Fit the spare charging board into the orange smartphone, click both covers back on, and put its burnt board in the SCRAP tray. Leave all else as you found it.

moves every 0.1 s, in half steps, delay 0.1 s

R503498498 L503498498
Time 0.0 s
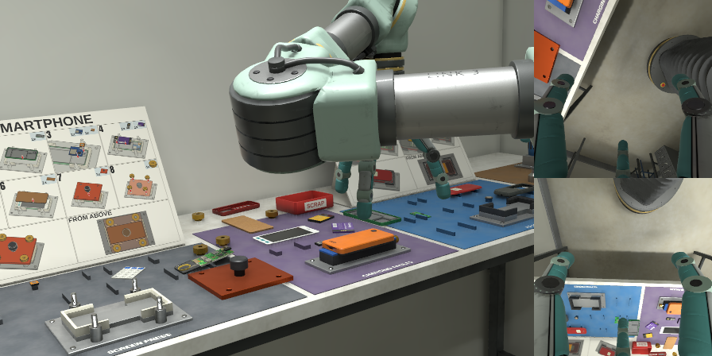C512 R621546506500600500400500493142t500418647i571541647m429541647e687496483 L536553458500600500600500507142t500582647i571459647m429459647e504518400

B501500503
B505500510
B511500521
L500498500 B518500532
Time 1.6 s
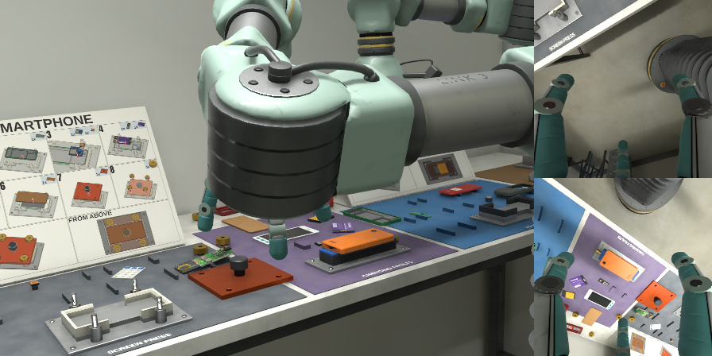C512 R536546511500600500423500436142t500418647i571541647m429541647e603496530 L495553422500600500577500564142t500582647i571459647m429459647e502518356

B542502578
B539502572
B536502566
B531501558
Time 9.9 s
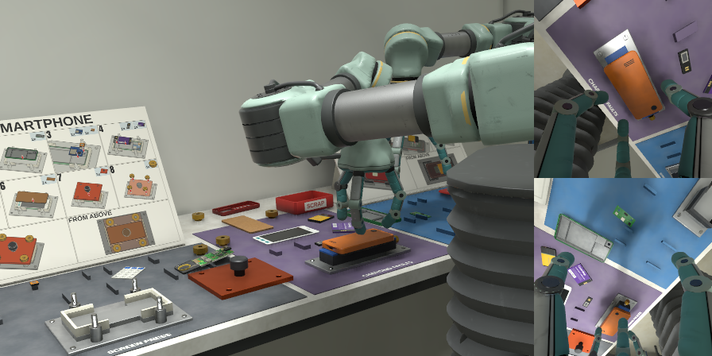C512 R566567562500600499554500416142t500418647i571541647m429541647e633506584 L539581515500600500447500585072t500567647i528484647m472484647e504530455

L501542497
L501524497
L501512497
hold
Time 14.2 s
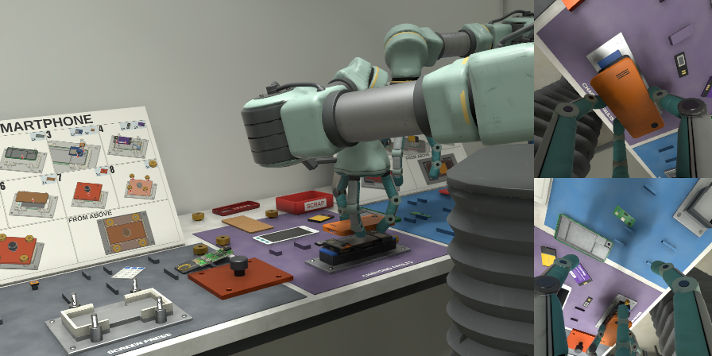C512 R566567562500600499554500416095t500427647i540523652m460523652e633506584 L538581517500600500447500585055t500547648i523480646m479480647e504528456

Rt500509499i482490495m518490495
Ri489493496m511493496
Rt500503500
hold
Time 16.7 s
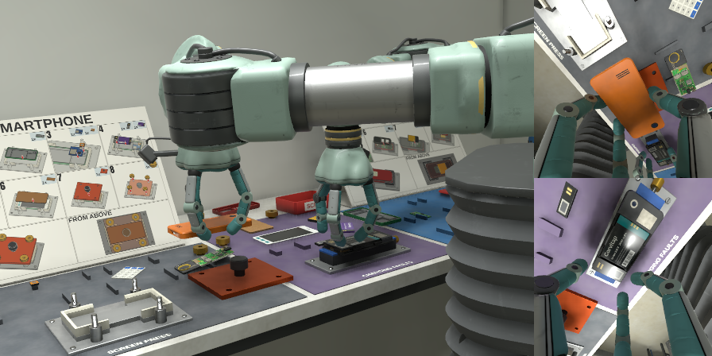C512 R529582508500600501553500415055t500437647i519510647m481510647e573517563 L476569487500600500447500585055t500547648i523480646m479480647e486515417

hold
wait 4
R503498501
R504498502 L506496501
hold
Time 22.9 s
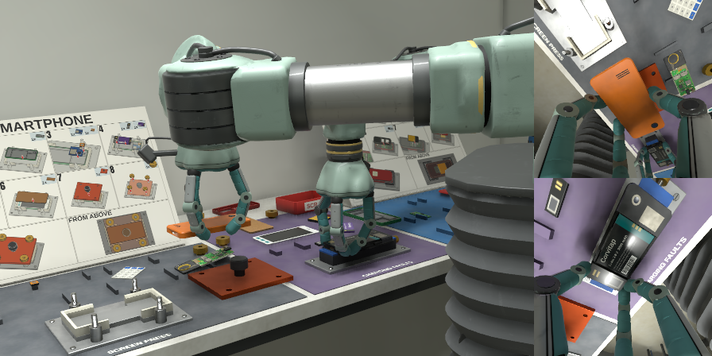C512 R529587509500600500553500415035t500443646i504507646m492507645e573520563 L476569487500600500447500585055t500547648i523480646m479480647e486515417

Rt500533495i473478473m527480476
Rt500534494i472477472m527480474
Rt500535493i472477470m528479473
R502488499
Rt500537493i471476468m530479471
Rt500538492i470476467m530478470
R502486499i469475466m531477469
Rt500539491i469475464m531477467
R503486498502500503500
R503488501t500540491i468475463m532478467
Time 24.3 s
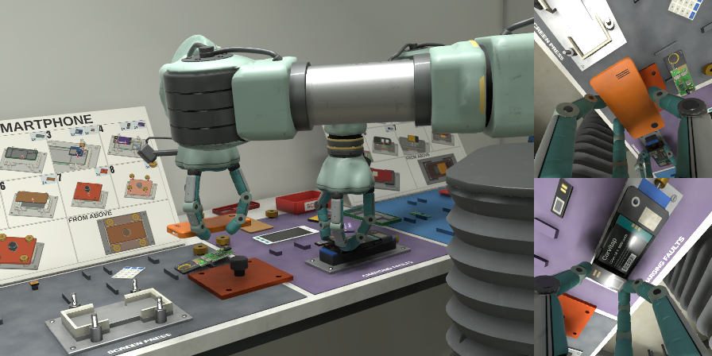C512 R529585509499600501553502415032t500444646i502506645m493506644e573519563 L476569487500600500447500585055t500547648i523480646m479480647e486515417

hold
hold
R511498505499500498500
R522498511
R539498522498500497500
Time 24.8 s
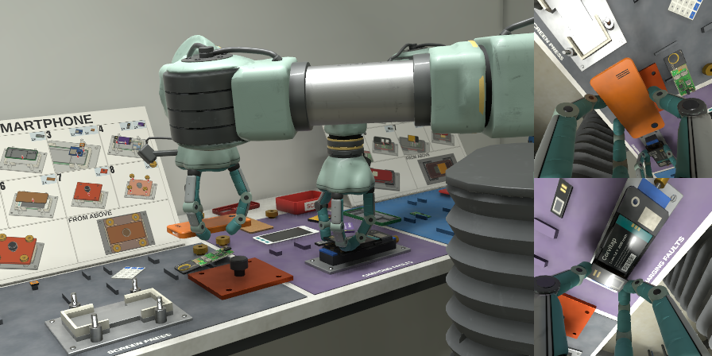C512 R530585509499600501553501415032t500444646i502506645m493506644e574519563 L476569487500600500447500585055t500547648i523480646m479480647e486515417

R551500528
R548504528
R538510520
R522510511
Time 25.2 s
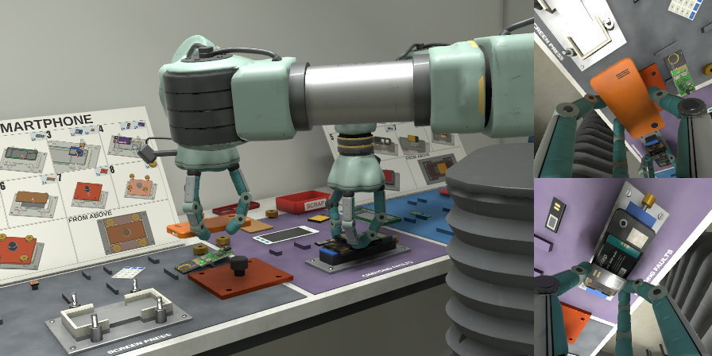C512 R536586513500600500553500415032t500444646i502506645m493506644e580520568 L476569487500600500447500585055t500547648i523480646m479480647e486515417

hold
hold
hold
hold
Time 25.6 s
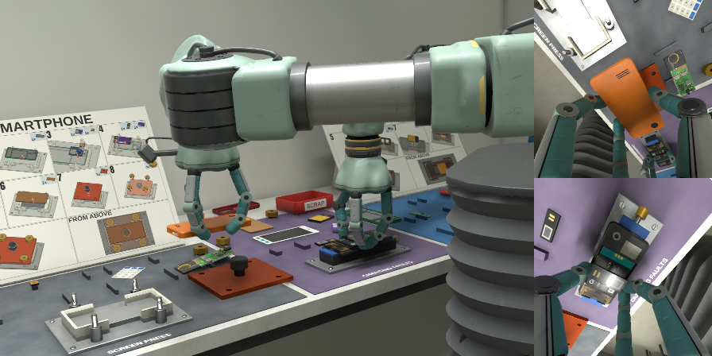C512 R538587514500600500553500415032t500444646i502506645m493506644e581520569 L476569487500600500447500585055t500547648i523480646m479480647e486515417

Rt500533494i473480473m528482476
R503498501t500512500i489492493m511493494
Rt500499500i501500500m500501500
Rt500498500i502501500m499501500
R504498499t500498500i503501500m498501499
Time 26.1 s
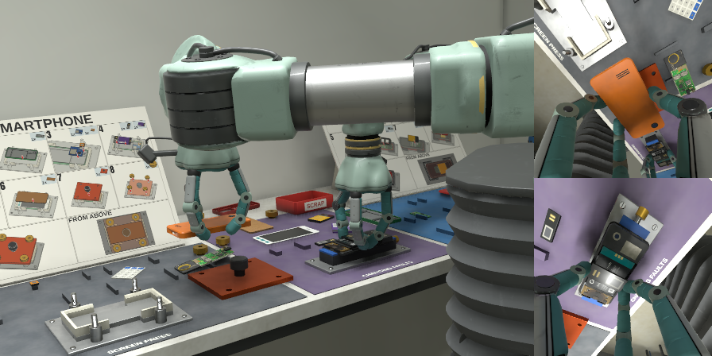C512 R538586514500600500553500415036t500442646i503507645m491507645e581520569 L476569487500600500447500585055t500547648i523480646m479480647e486515417

Rt500497500i503502499m498502499
Rt500490500i518508501m482510501
R502496499t500484500i534516501m467518502
Rt500483501i545522502m460521502
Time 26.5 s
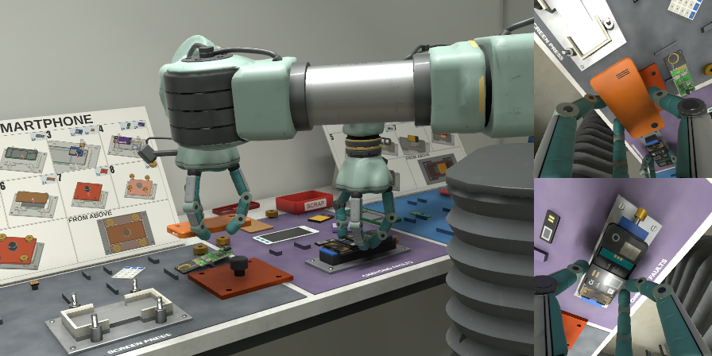C512 R538587514500600500553500415056t500434646i514512646m481513646e581520569 L476569487500600500447500585055t500547648i523480646m479480647e486515417

Ri536518500m468516500
R502496499t500494500i522511499
R502496499m492504499
Rt500501500
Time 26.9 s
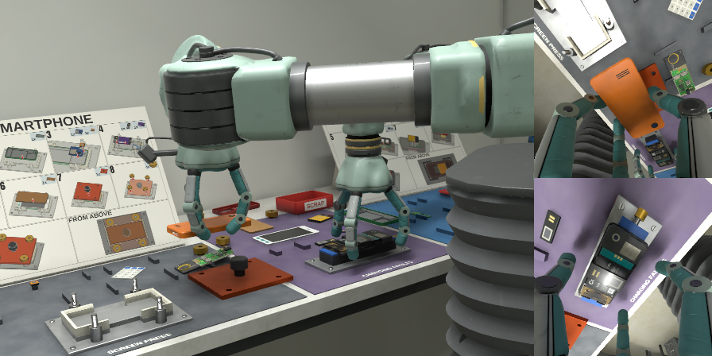C512 R538586514500600500553500415122t500419647i554532647m445531647e581520569 L476569487500600500447500585055t500547648i523480646m479480647e486515417

Rt500504500
Rt500506500
Rt500505500i501500500
Rt500501500i503501501m497502501
Rt500497500i508504501m492505501
Rt500494500i511507500m489507500
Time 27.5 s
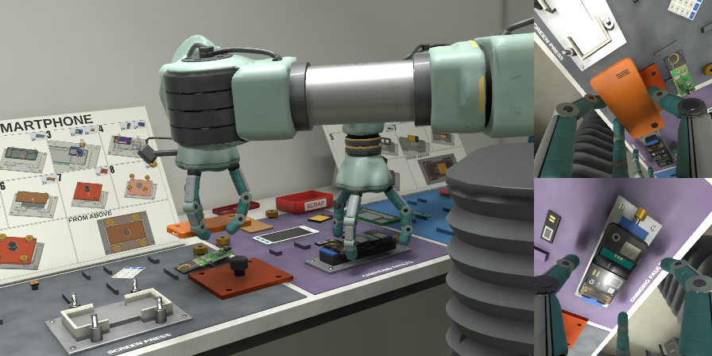C512 R538586514500600500553500415128t500424647i560535647m440535647e581520569 L476569487500600500447500585055t500547648i523480646m479480647e486515417

Rt500494500i511506499m489506499
Ri507504499
hold
hold
hold
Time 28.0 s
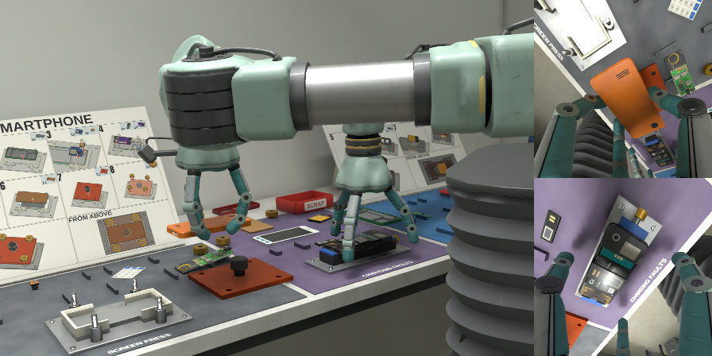C512 R538586514500600500553500415142t500418647i571541646m429541646e581520569 L476569487500600500447500585055t500547648i523480646m479480647e486515417

R501486497501496502500t500506500i495497500m505497500
R499474498501490502500t500512500i489494500m511494500
R493470497501478504500t500511500i490494500m511494500
R491474497502466506500t500509500i490494500m510494500
R488484496503456508500t500506500i490494500m510494500
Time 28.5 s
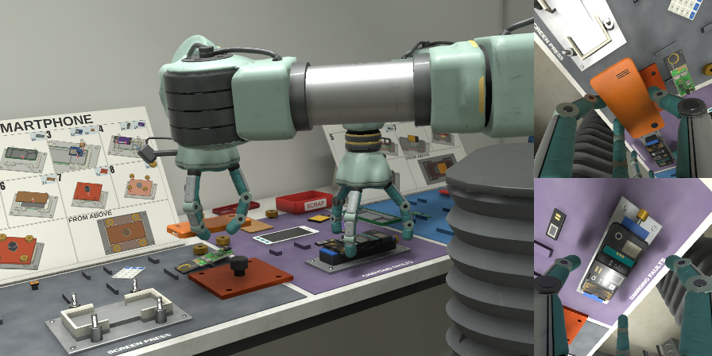C512 R538583514499600500558501419124t500429647i560535647m440535647e580517569 L476569487500600500447500585055t500547648i523480646m479480647e486515417

R485492496503452508500t500505500i490494500m510494500
R485496496503450508500t500505499i490494500m510494500
R483496497502448511500t500507499i490494500m510494500
R483496497502448511500t500508500i490494500m510494500
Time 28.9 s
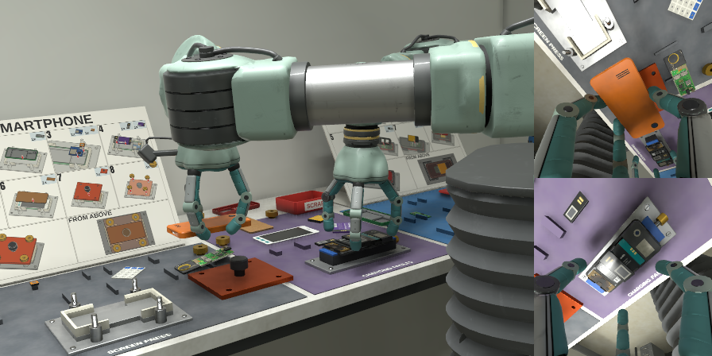C512 R535582513495600501576504435100t500437647i548528647m452527647e580515568 L476569487500600500447500585055t500547648i523480646m479480647e486515417

R483498497502448511500t500509500i490494498m510494497
R486498497501448509500t500509500i490494493m511494493
R485498496501448509500t500509500i493496494m506497496
R483498497502448511500t500509500i495497494m504498495
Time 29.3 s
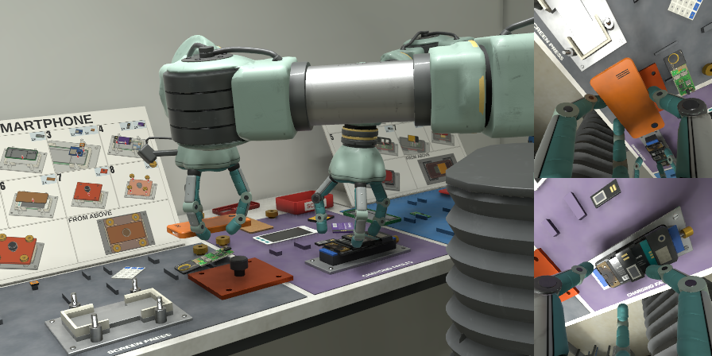C512 R532582513490599500591509459072t500448647i535520643m465520642e580513568 L476569487500600500447500585055t500547648i523480646m479480647e486515417

R483498497504448509500t500512494i498499497m502499497
R483498497504448509500t500508495i499500499m501500499
R483496497504448509500t500509500i489494496m511494496
R485498496501450509500t500499500i500500499m500500499
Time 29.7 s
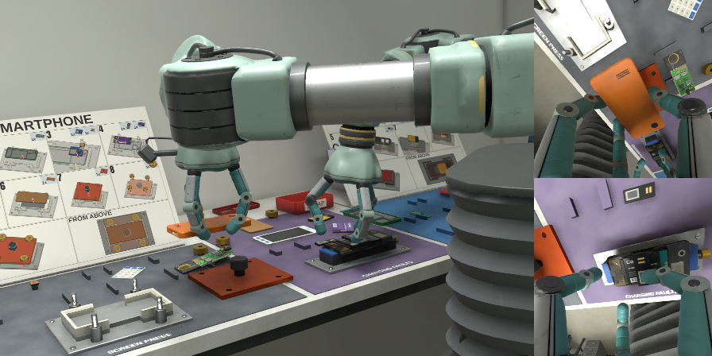C512 R529582512485599498598514485060t500461642i532518639m468519639e580512568 L476569487500600500447500585055t500547648i523480646m479480647e486515417

R483498497501450509500t500504497i498499499m502499499
R484498499501448509500t500511494i492495497m508495497
R484498499502448511500t500501496i503502501m497502501
R486498497502448511500
